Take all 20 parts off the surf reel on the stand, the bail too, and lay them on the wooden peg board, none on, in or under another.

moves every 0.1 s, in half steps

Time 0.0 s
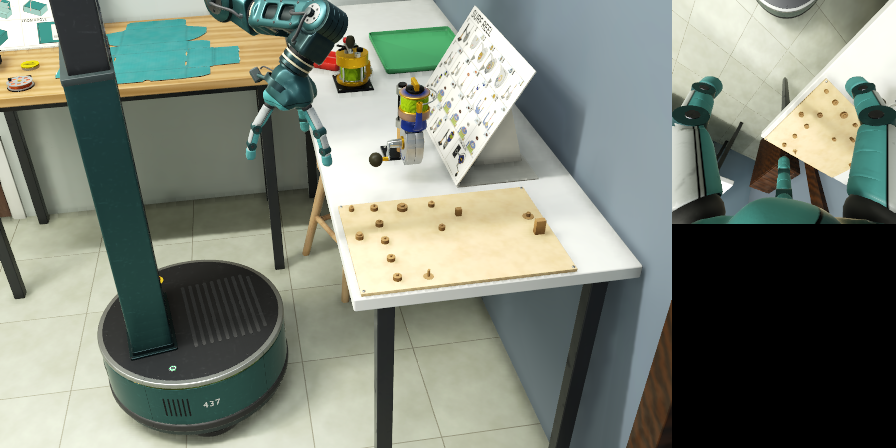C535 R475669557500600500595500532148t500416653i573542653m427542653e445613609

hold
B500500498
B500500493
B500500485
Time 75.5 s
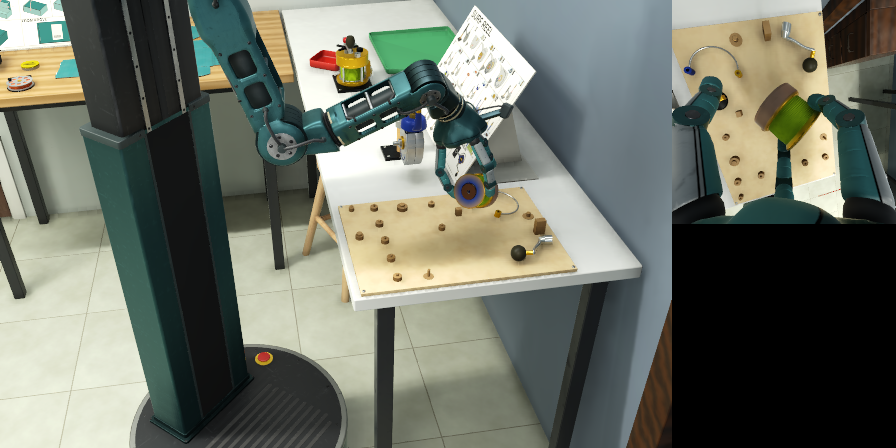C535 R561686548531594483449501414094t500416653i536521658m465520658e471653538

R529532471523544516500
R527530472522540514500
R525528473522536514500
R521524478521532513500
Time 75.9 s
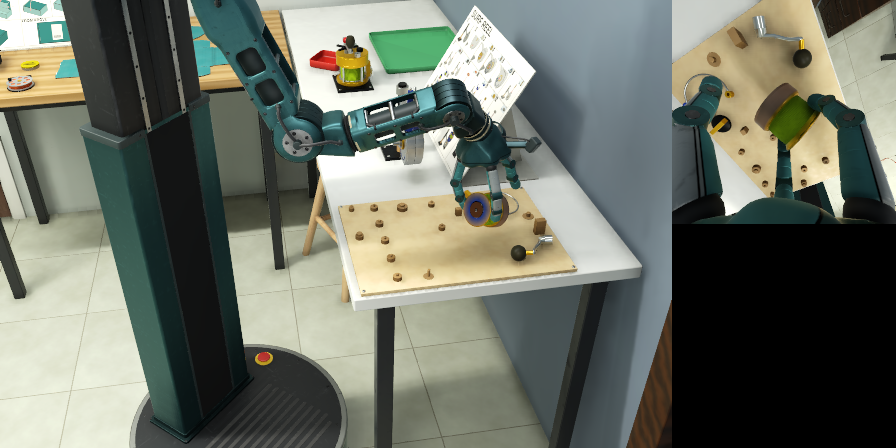C535 R567694542513599495423507437094t500416653i536521658m465520658e479650536

R518522480517528510500
R515518483514526510500
R511516488512520507500
R504516492512510492500
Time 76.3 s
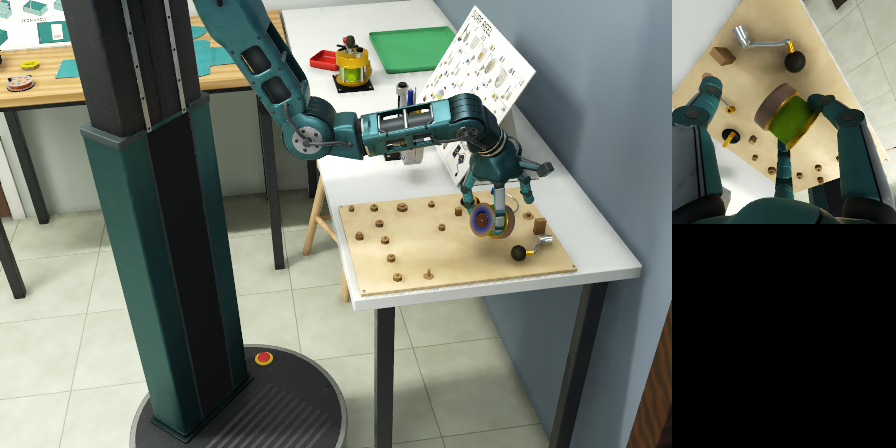C535 R570698539508600504413509452094t500416653i535520658m465520658e484648534

R497516495514504478500
R491516494515500473500
R491514497514498471500
R492514496514500471500
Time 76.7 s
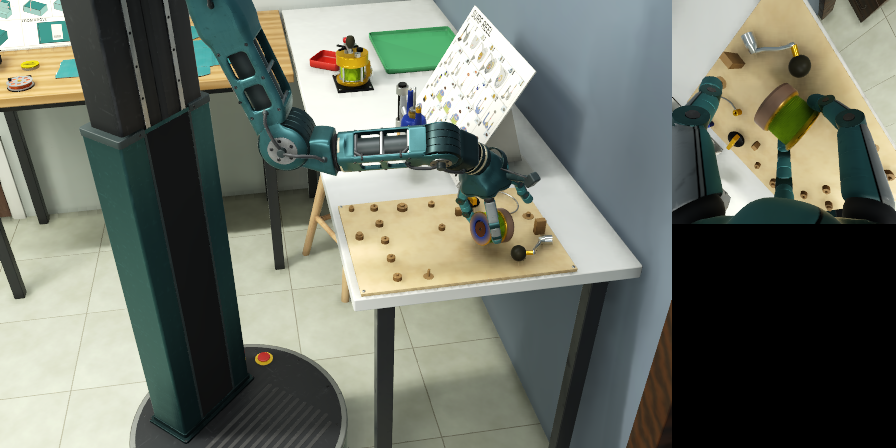C535 R569702538527595515417531454094t500416653i535520658m465520658e474652532

R493514497515500473500
R493510497515500473500
R492504496515500473500
R492502496515500473500
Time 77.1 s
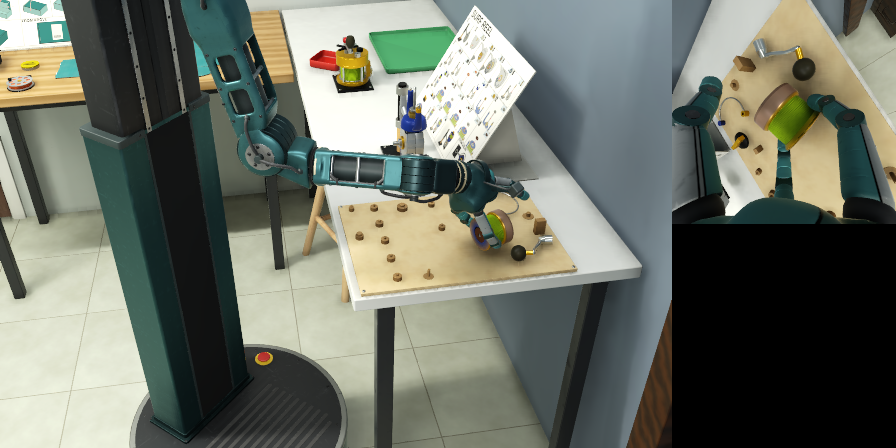C535 R568703538546585525425553459093t500416653i535520658m465520658e465654532

R493500497515500473500
R493500497516500470500
R493502497516500470500
R493502497515500473500
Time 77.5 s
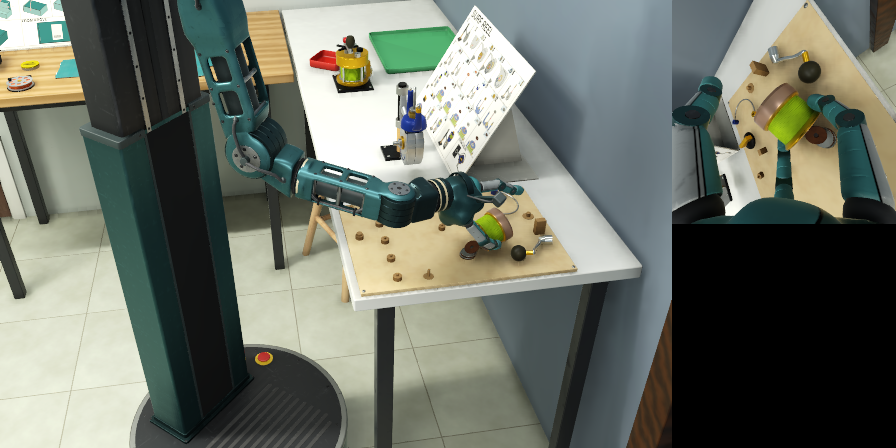C535 R567703537563570534438571467093t500416653i535520658m465520658e460655532

R495500496514500474500
R496500498508500483500
R499498498503500493500
R500498500
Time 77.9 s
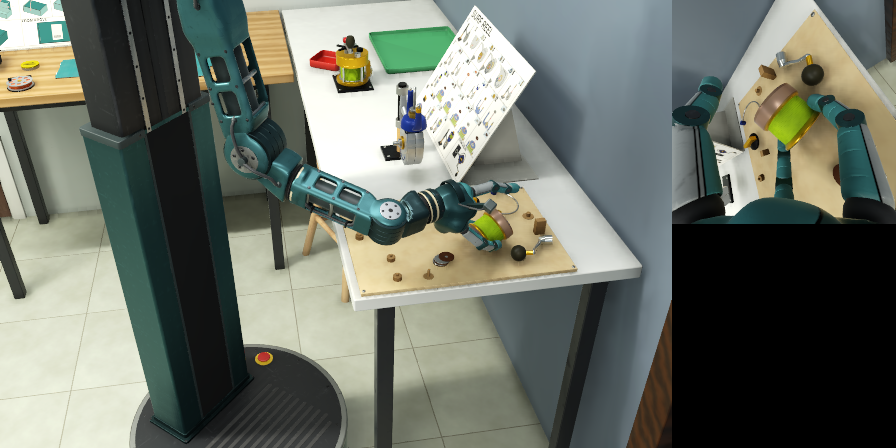C535 R566703537570561537446579471093t500416653i535520658m465520658e460655531

hold
hold
R508498509497500507500
R518496519493500514500
R526492528489500520500
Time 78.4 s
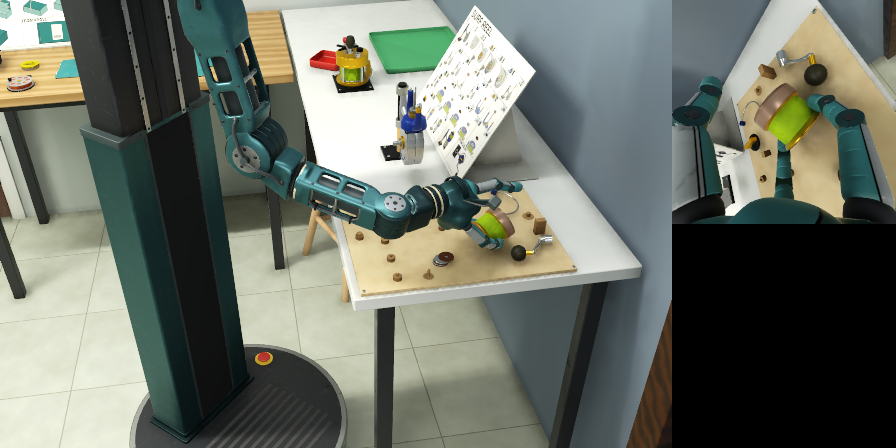C535 R568703539566566536442575469093t500416653i535520658m465520658e461655532

R530492533487500523500
R531492535486500526500
R529492531487500523500
R528498527489500520500
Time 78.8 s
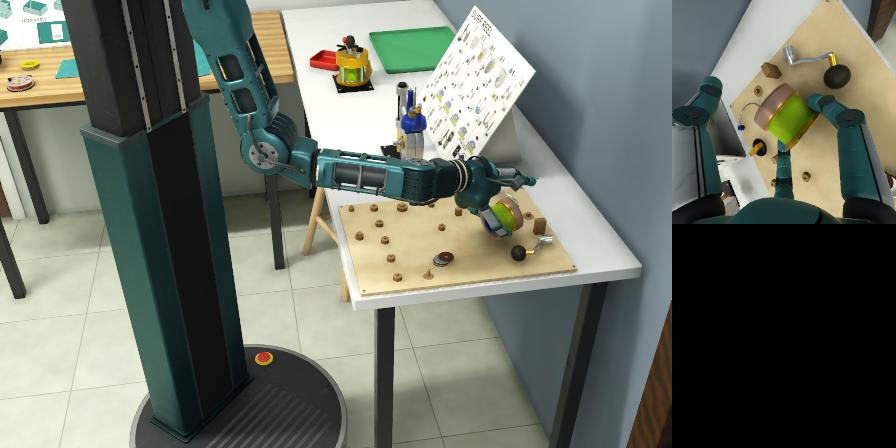C535 R574702546553580529430560462093t500416653i535520658m465520658e467654533

R523504523491500518500
R515510519491500516500
R511514517493500512500
R509512513496500508500
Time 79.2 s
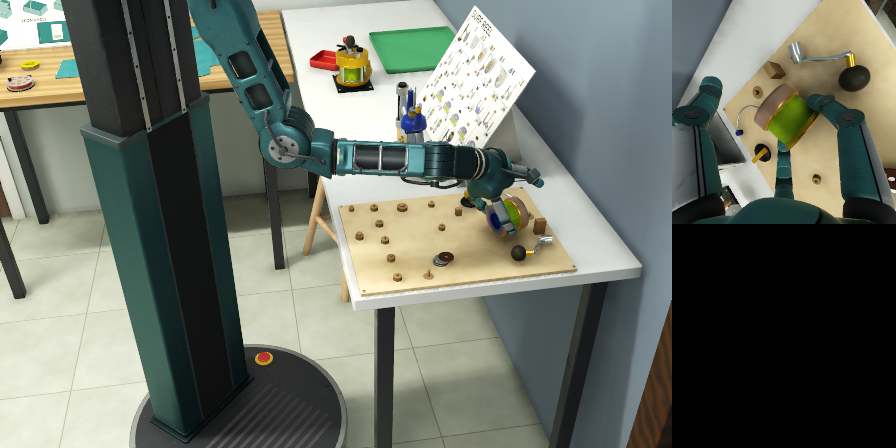C535 R578704550543587523424549458093t500416653i535520658m465520658e475652534

R506508508497500507500
R502502503498500504500
R500500500
hold
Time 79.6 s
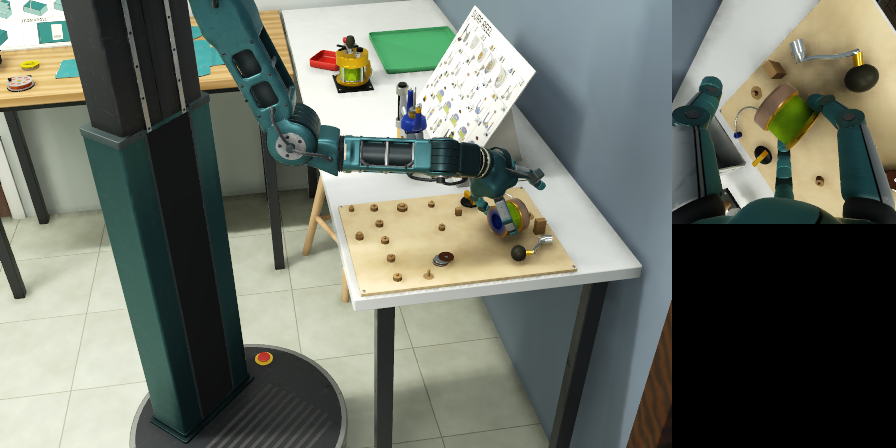C535 R579705551541589522422546458093t500416653i535520658m465520658e477651535

hold
Rt500515499i503502494m496502494
R500498500t500520499
Rt500520499
R500496500t500516499
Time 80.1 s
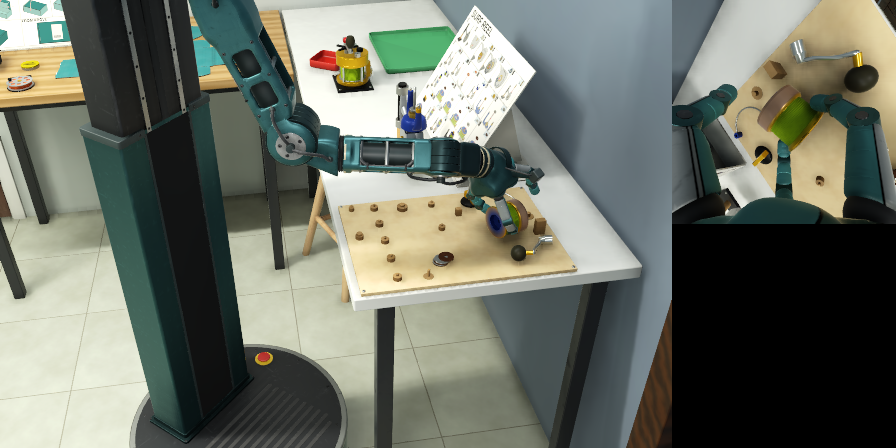C535 R579705551541589522422546458085t500435652i538522653m462522653e477651535

R497490499t500510500
R494484499t500507500
R494474499t500505500i507504500m493504500
R492466498
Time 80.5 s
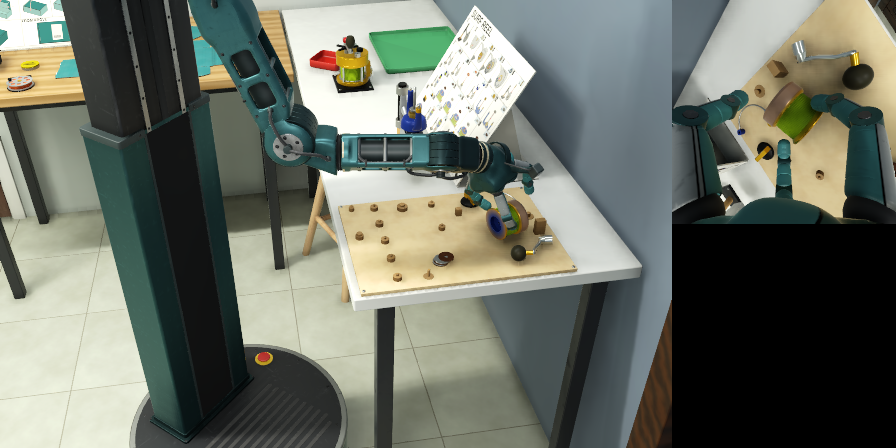C535 R578703551541589522422546458079t500445652i538522652m462522652e475651535

R490458500
R492456498
R494472499
hold
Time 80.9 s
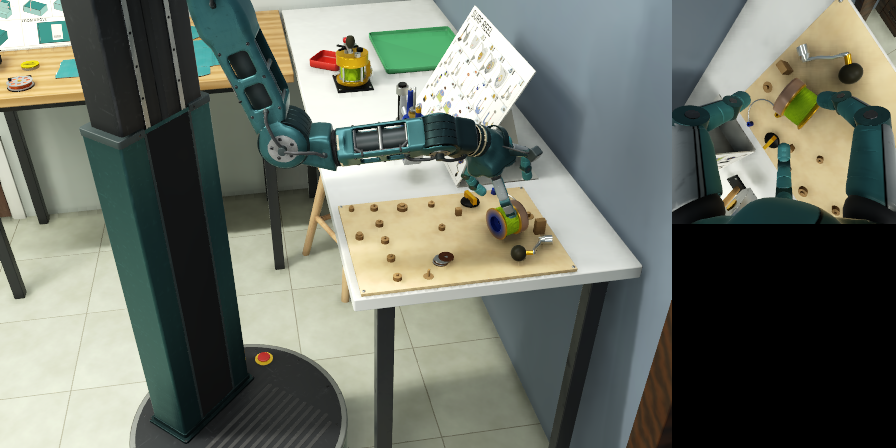C535 R577693551541589522422546458087t500448652i545526652m455526652e473652535

hold
hold
R485502488496494505500t500506500i495497500m505497500
R468504478490486510500t500511496i490494495m510494495
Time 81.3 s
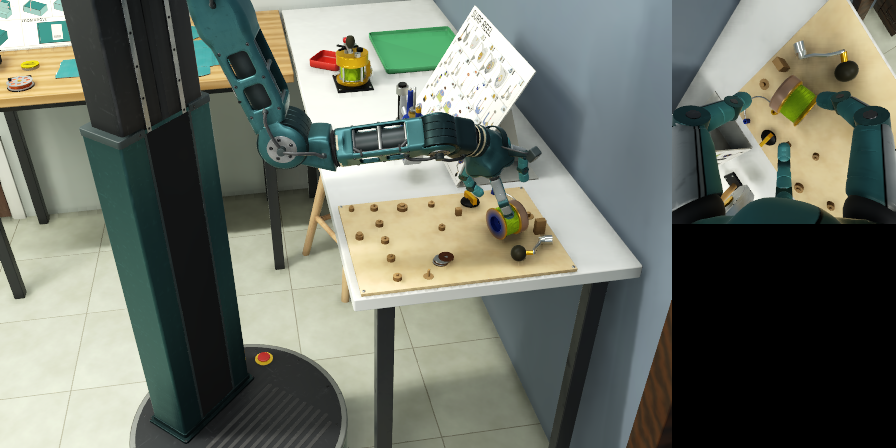C535 R574694549538590521422543454082t500451652i543525652m457525652e473652534

R455506470485482513500t500512493i490494493m511494493
R449506464484478516500t500511490i490494489m510494489
R446512459482474520500t500512488i490494488m510494488
R446518457481472522500t500509495i496498500m503498500
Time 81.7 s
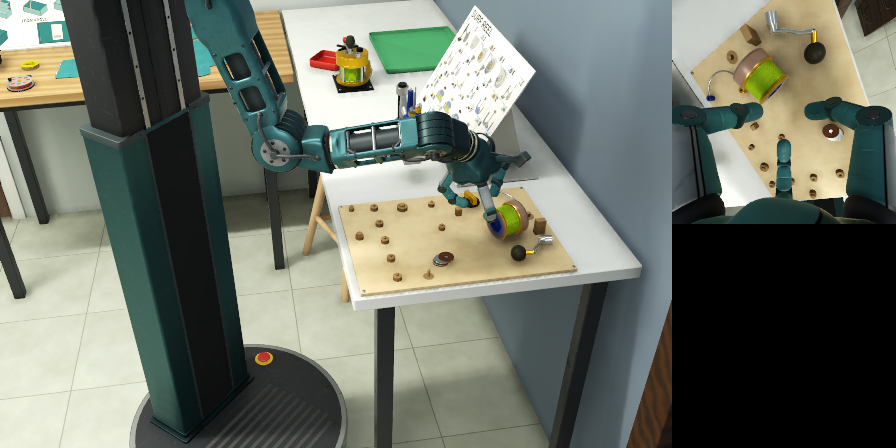C535 R563696541523596515428527437049t500467639i528516639m472516639e471653533

R454524461482474524500t500509497i489494498m511494498
R466530468482478524500t500496502i498499497m502499497
R478534474485482520500t500496498i501500494m500500494
R485532481487484516500t500497497i502501497m498501497
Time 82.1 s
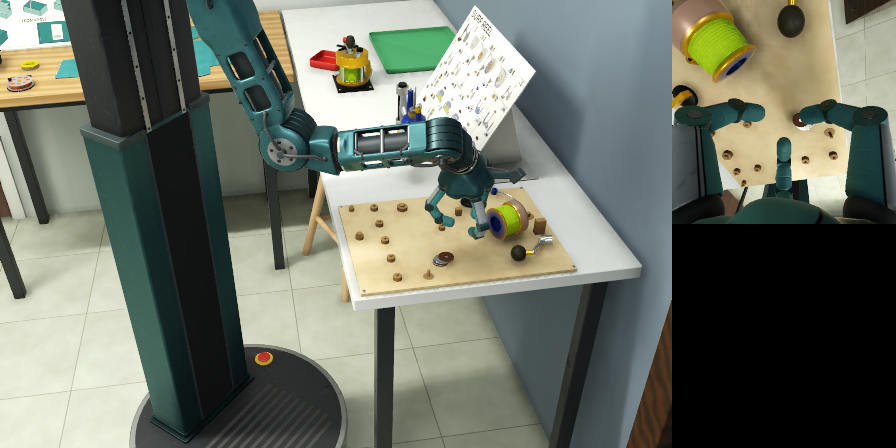C535 R555703534506600505436508424045t500467639i526515637m475515637e475651531

R491526487489488512500t500503497
R494520492491490511500t500506498i490495495m509495495
R498510497t500500501i499500500m501500500
Rt500504498i496497498m504497498
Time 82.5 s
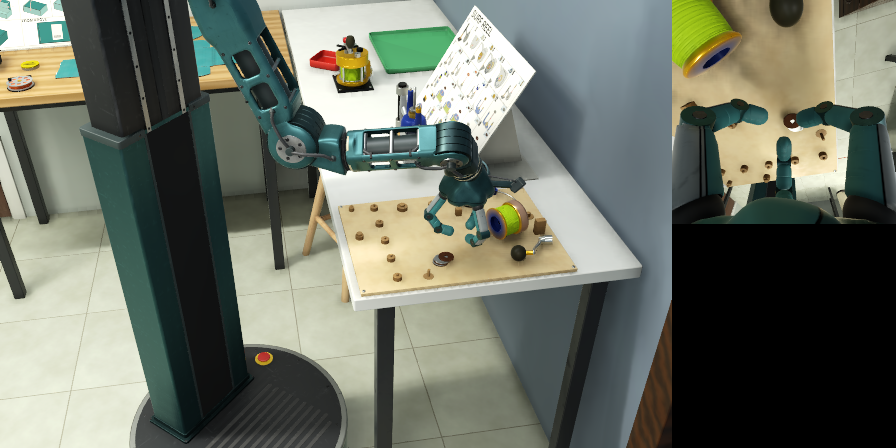C535 R554707532500600500440500420037t500470637i522513635m478513635e479650530

Rt500499500i504503502m496502502
hold
R499500498t500497501i505503502m495503502
R492506496t500497501i504502501m496502501
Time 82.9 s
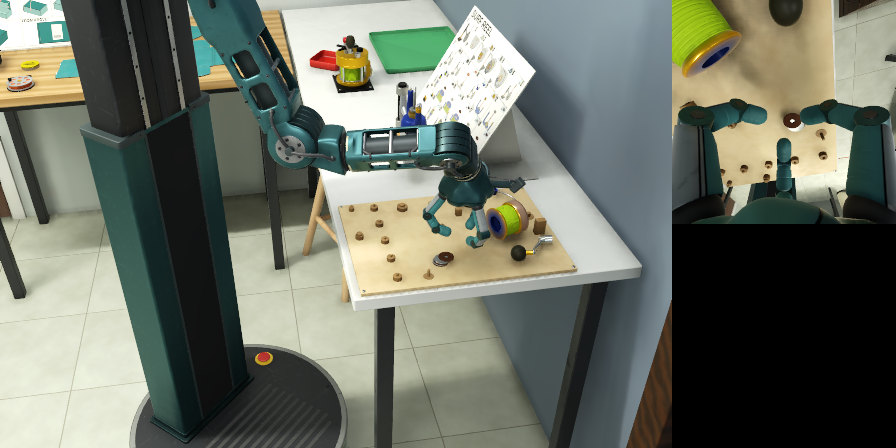C535 R554707532500600500440500420043t500470637i526515637m475515636e478650530

R484514494t500498500
R477520491
R473522489
R472522490
